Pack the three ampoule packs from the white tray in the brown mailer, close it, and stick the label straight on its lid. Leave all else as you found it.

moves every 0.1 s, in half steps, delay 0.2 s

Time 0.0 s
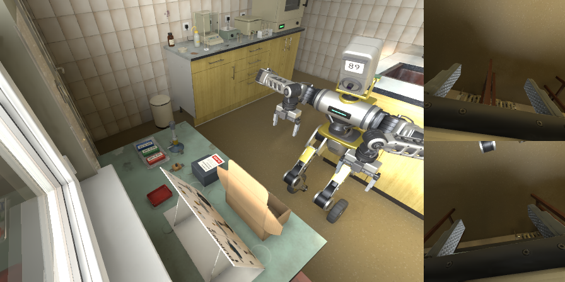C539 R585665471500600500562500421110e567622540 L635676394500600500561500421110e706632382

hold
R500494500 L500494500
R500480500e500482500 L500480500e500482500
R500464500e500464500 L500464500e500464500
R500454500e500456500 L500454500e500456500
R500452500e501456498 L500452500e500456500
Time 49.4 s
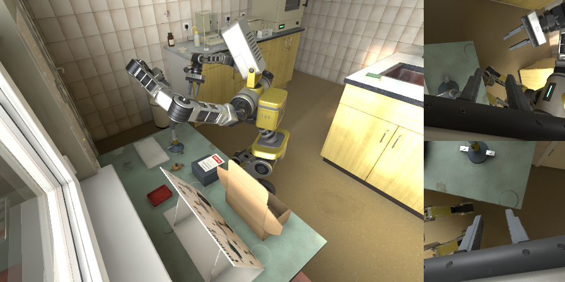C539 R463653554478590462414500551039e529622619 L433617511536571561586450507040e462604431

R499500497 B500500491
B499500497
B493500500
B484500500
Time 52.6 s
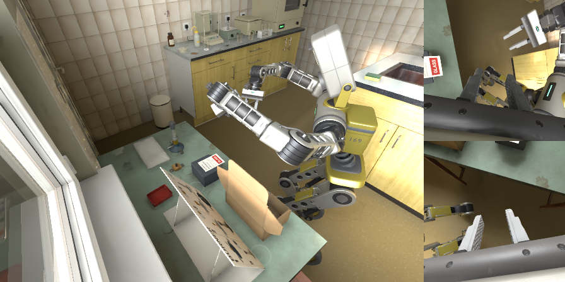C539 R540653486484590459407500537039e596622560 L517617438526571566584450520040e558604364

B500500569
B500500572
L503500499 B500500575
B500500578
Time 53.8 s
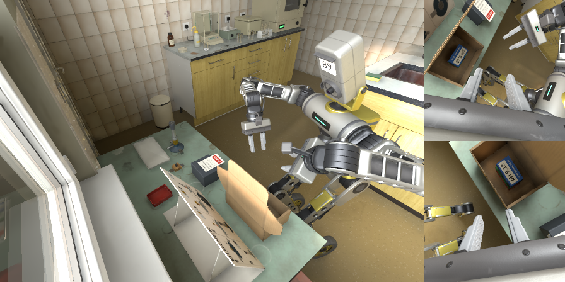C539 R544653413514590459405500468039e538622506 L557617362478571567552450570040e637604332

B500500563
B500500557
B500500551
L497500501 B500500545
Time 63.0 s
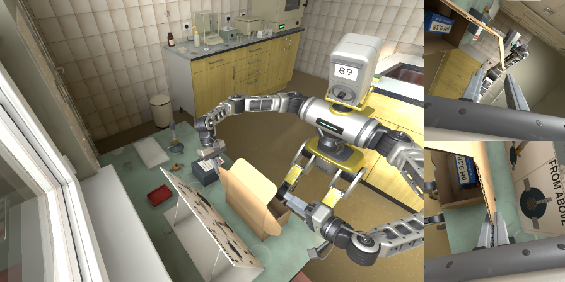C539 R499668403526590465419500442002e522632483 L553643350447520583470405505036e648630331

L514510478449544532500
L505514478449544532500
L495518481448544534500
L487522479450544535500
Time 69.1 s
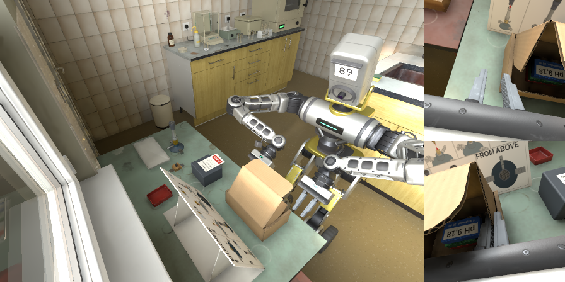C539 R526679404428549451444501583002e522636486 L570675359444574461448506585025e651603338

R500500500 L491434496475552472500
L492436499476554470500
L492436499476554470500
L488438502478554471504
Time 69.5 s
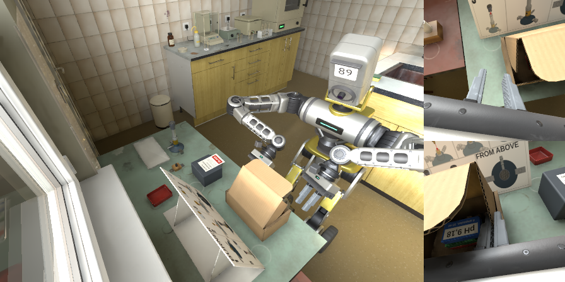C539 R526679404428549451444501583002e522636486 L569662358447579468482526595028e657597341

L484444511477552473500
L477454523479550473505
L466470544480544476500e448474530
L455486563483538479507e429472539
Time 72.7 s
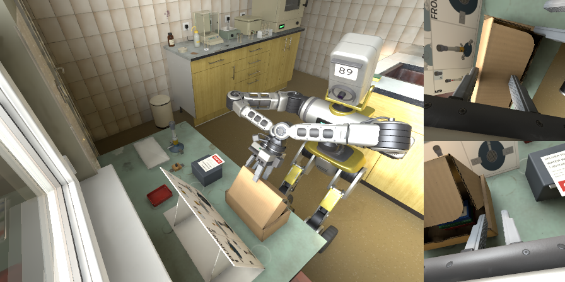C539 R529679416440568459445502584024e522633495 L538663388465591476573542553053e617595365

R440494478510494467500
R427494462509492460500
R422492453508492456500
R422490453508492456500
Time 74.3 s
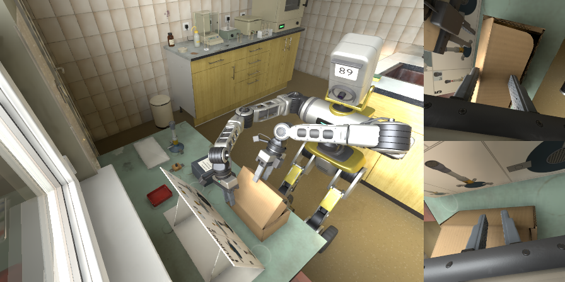C539 R510686376520594472447535577024e530635458 L538664388465590476574543552048e617595365

R514512508 L506536502
R511510505501500498503 L506536502
L506536502e494506504
L507536503
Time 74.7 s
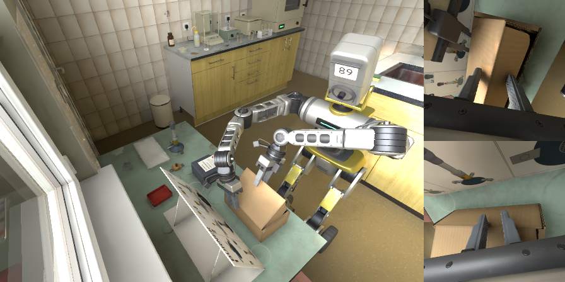C539 R513689376519594471447534577027e529638460 L539672389465590476574543552045e615598364

L509532504
R503504503 L510530507
L507524503
hold
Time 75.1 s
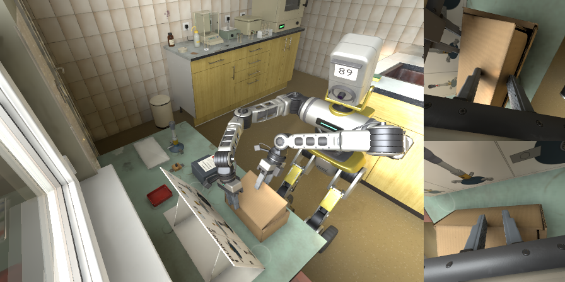C539 R513690376519594471447535577027e529638460 L542679391464590476574543552045e614598365

hold
L506508502501500498509
L509514504501500498518
L510516507501500498500
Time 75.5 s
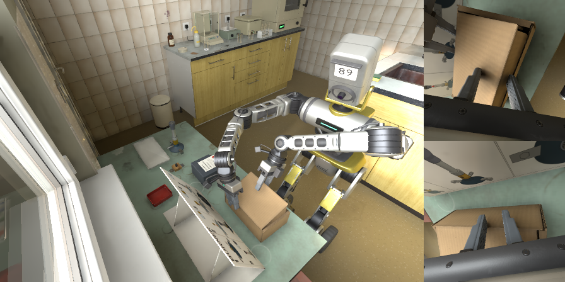C539 R513690377519594471447535577027e528638460 L542680391465590476574543552052e613599365

L510512507
L510520507501500498500
L508528506
L507530503
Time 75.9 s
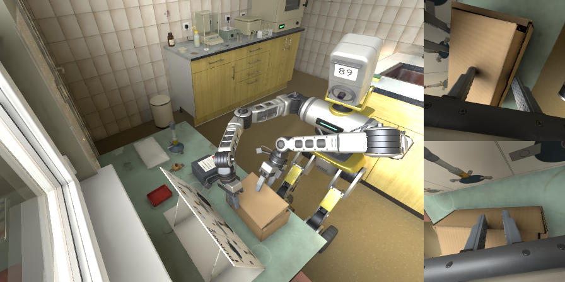C539 R514690377519594472447534577027e528638460 L544683392465591476574543552063e613599365

L504526502
L502522501
L502518501
hold
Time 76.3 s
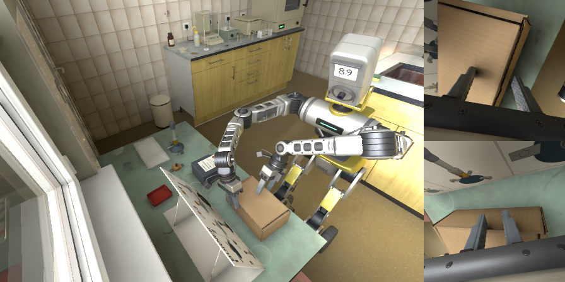C539 R514690377519594472447534578027e528638460 L545689393465591476574542552063e611602365

hold
hold
R493478506 L504482502
R486454511 L506460502499502497500
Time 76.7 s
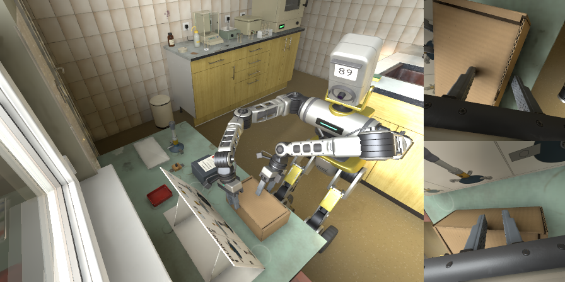C539 R514690377519594472447534578027e528638460 L545690393465591476574542552063e611602365

R486446522496508498500 L505444498499508497500
R489452536495518496500 L504444491500516496494
R492462558490534493500e470482598 L502458481498534488500e529490473
R500470576484548491503 L501474468496550483494e527504464
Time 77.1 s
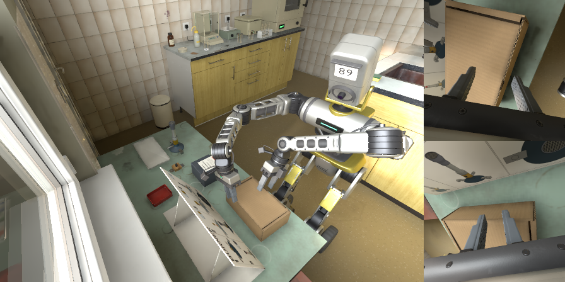C539 R511680382519593469453537580027e526634467 L546680392466591478578541547057e616598363

R501474594481558488500 L500482461495562481500
R498476606480564487500 L500484454496570479493
R494478613480566487500 L501484452496574479500
R494482615480566487500 L502486451494574478494
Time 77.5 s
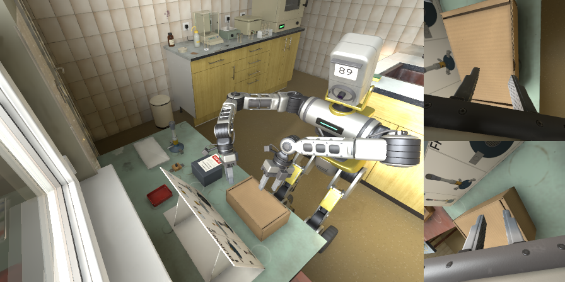C539 R510674399510588453486548586030e522632490 L546675385471595488594531512043e620600357

R492486614480564487500 L503486449494574478500
R487492614480562487503 L503484449494574478494
R486496612481558488500 L504484450494574478500
R487500606483554488500 L504484451494572478496
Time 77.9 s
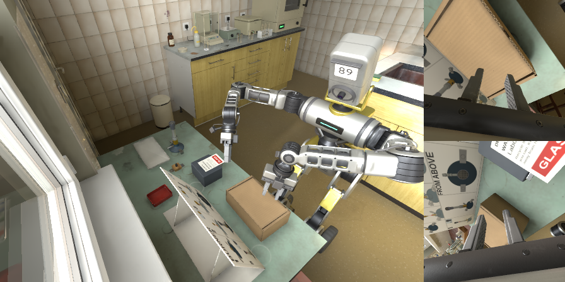C539 R508670428487577438538562569032e534634531 L547671372485599499587512452032e623608349

R489504585487544490500 L503488458496560483500
R492504560490532493500 L503492468497546488500
R495502533495518496500 L502494481497526492500
L498498495499510497500
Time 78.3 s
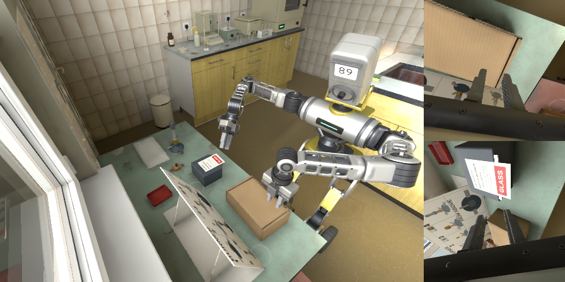C539 R506670445472572437560565547033e546636546 L548668364498600500561502421028e620611349

L498500499
hold
R500502500
R498516499498500506500
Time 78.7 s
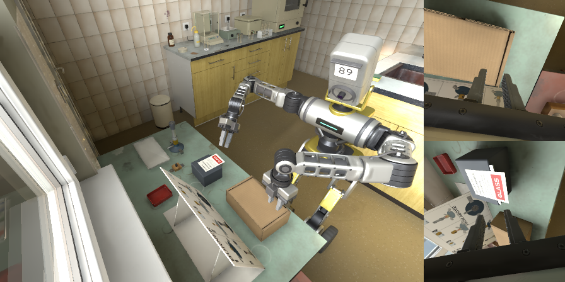C539 R505670448469572438564564543033e550636549 L548668362500600500554500416028e619612350

R494536499493500510495
R494550499491500516500
R494556499488502519496
R493550497488502517500
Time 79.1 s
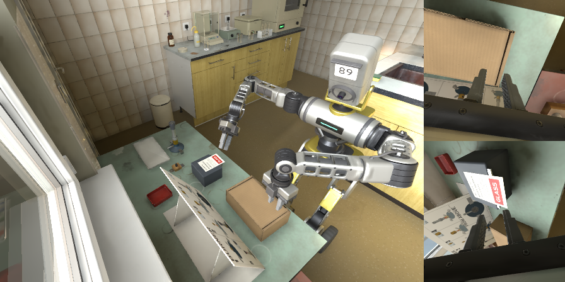C539 R504677448464567435559570540028e551636550 L548668362500600499554500416028e619612350

R489542495493500512500
R482528490496500509500
R479514484
R478504486
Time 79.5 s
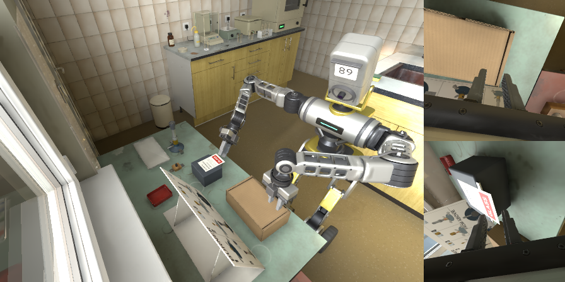C539 R501686446457558431551579535026e551637550 L548668362500600499554500416028e619612350

R482496490500500500500
R490486493
R495478496
R497480497
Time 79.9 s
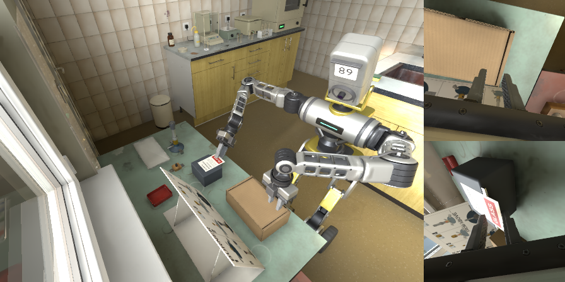C539 R498686444457558431551579535026e548637547 L548668362500600499554500416028e619612350

hold
hold
R498500499500500500474
hold
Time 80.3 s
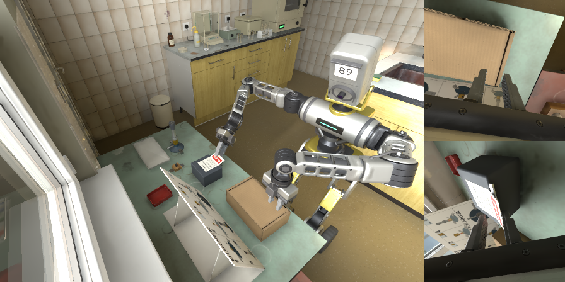C539 R498683444457558431551579535026e548637548 L548668362500600499554500416028e619612350

R498500499
hold
hold
hold
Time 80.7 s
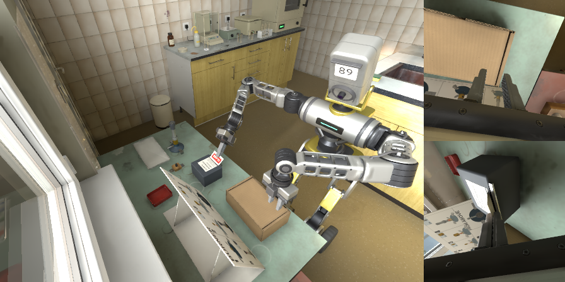C539 R498683444457558431551578535000e548637547 L548668362500600499554500416028e619612350

R496480498497500501500
R493462497
R489456495
R486456492
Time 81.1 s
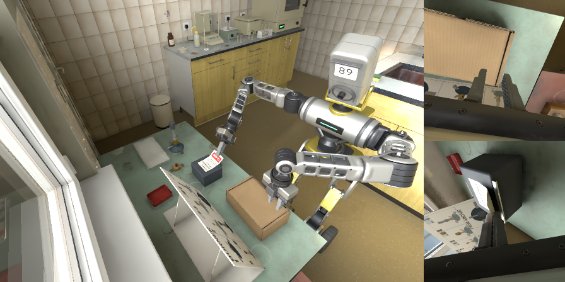C539 R497680444457558430551579534000e548637548 L548668362500600499554500416028e619612350

R482458486
R483458484500498500500
R494452478499492502500
R509446469497484501500
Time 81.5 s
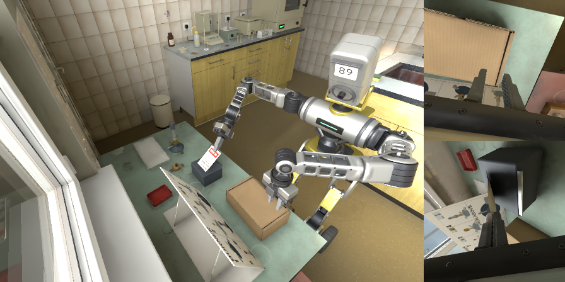C539 R494670441458558430551579534000e546636546 L548668362500600499554500416028e619612350

R521448461497476501500
R527460453497468501500
R537476440497454501500e469492465 Le500502500
R544492430496442500500 Le498494504
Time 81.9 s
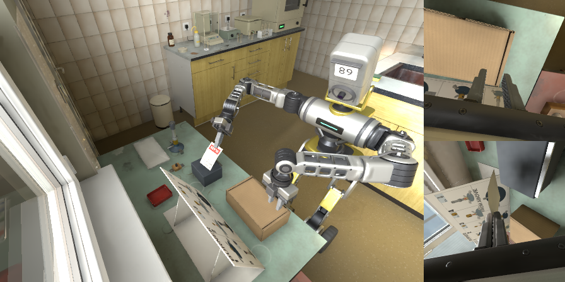C539 R497660434468556424545580540000e543636543 L548668362500600499554500416028e619612350

R551496424495436502500
R559500423495436502500 L500500500
R565500421496436500500
R567502420496434500500
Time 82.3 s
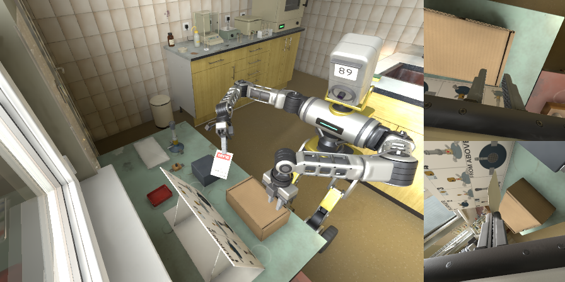C539 R507658418504554416523581553000e535635532 L548668363500600499554500416028e619611351

R567506420495434502500
R565510421495436502500
R561514424495438502500
R554520430495440502500
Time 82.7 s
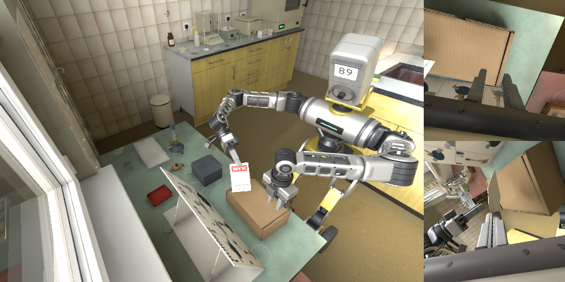C539 R524659398549551429492584554000e523639504 L548668362500600499554500416028e619611350

R542518444497452501500
R528514460497466501500
R513508480497482501500
hold
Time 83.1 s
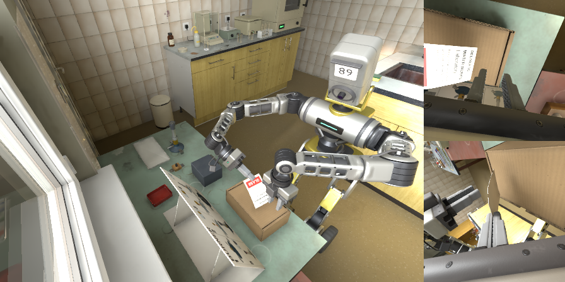C539 R533662385571549450473585545000e523642479 L548668362500600499554500416028e619611350

hold
hold
R503516499502504501500
R504532500501504503500 L499502502
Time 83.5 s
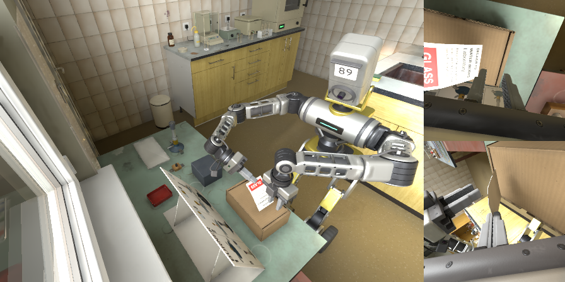C539 R534663385573549452471585544000e523642477 L548668362500600499554500416028e619611350

R502534501 L492514514
R498526504500502500500 L483526525
R494526508 L480534531
R492526514 L479536532
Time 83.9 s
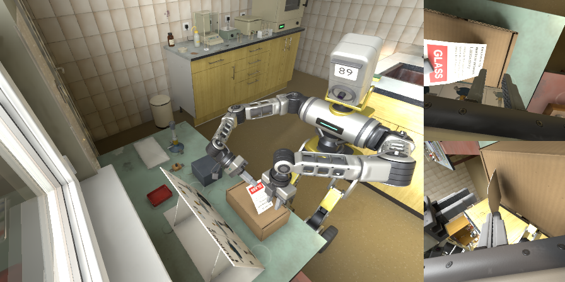C539 R534669385571550450472585545000e523645479 L546671365500600500554500416028e617612352

R492528514 L479536532
R492528514 L480536531
R493530510 L482536527
R494532508 L485534524
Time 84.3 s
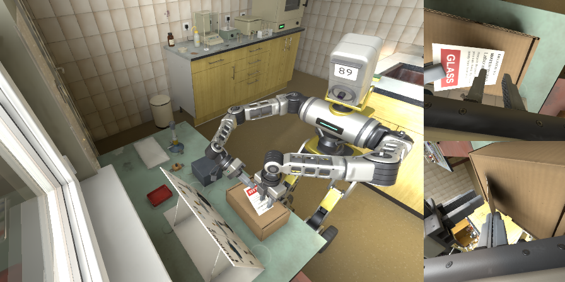C539 R533675388571550450472585545000e523647481 L542678372500600499554500416028e613616355

R496530505 L490528518
R498526504e500504500 L493524510
R499518502 L497518503
L499514502
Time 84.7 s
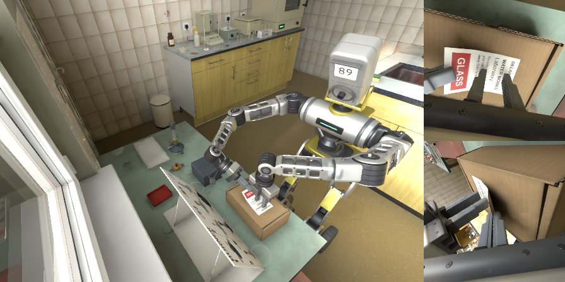C539 R532682389571550450472585545000e524650482 L539686376500600499554500416028e608620358

R500500500 L502516501
L500522500
hold
hold
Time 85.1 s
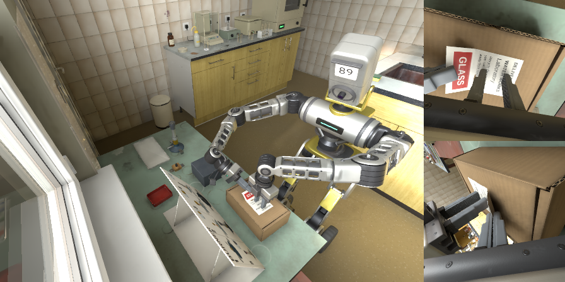C539 R532683389571550450471585544000e524650482 L539686377499600499554500416027e608621358

R501496498501500498512
R502494496
R502492494
R501496498
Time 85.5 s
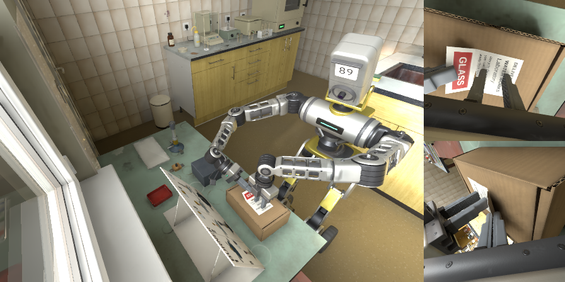C539 R532682389571550450471585544011e524650482 L539686377499600499554500416027e608621358

R499498497
R496498500
R483490508 L502522501
R470482520500500500504
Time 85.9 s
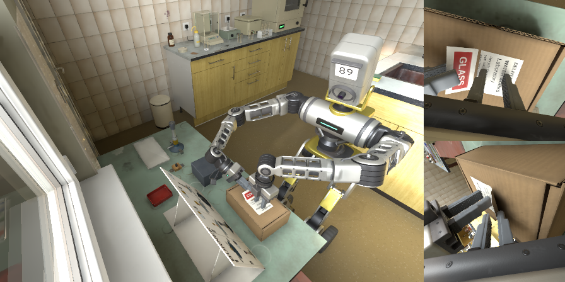C539 R532681389571550450471585545012e524649481 L539686376499600499554500416027e608621358

R467476527
R466470533500500500521 L502520501
R469460547 L502502501
R473452562501500498522 L500480504
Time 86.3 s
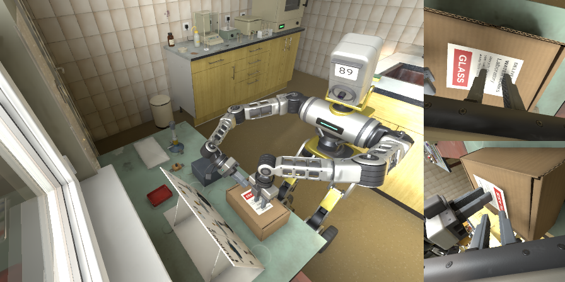C539 R526676395571550450471585544038e523646485 L539686376498600499554500416027e608621358

R478446571 L494466513
R480446572500500500510 L486466522
R482458556 L479482532
R488472538 L478498536
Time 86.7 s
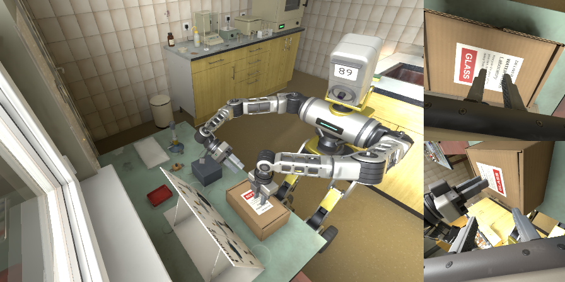C539 R521666408571550450472585545070e522643493 L538681378500600499554500416028e608619359

R496484520 L483520523
R499496506 L492534509
L497532501
L500524500
